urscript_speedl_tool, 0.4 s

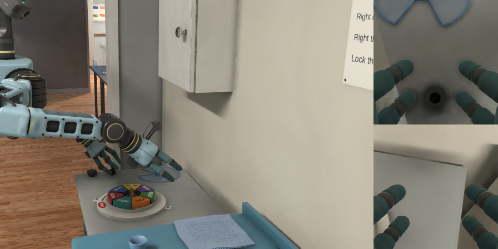R -45 429 1119, 65 64 41, 53 0 -85, 58, tips 19 -37 131, 19 37 131, -19 37 131, -19 -37 131. L -278 606 1585, 69 72 -5, -7 0 -100, 43, tips 19 30 131, 19 -29 131, -19 -30 131, -19 30 131. Base. Camera 1490, 1 26 97, 100 -3 0

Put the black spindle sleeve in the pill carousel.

speedl(in_tool([0.000, 0.000, 0.000, 0.00, 0.00, 0.00]), a=5) # right
rq_move(122) # right
set_thumb([0.000, 0.000, 0.000]) # right
set_index([0.000, 0.000, 0.000]) # right
set_middle([0.000, 0.000, 0.000]) # right
set_ring([0.000, 0.000, 0.000]) # right
speedl(in_tool([0.000, 0.000, 0.000, 0.00, 0.00, 0.00]), a=5) # left
rq_move(199) # left
set_thumb([0.000, -0.030, 0.000]) # left
set_index([0.000, 0.031, 0.000]) # left
set_middle([0.000, 0.031, 0.000]) # left
set_ring([0.000, -0.028, 0.000]) # left
set_base([0.000, 0.000, 0.000])
